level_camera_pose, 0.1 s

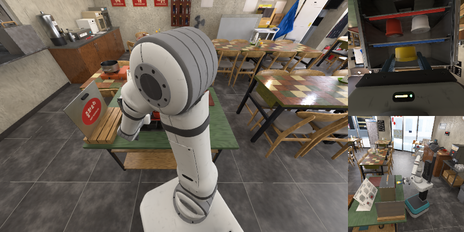R -170 456 495, 5 38 92, -100 1 5, 59. Base. Head -25 45. Camera 713, 0 71 71, 100 0 0
R457614374505538592400501505059 B500500500 E500500

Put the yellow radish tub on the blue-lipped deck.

R457614375505538592400501505053 E501500
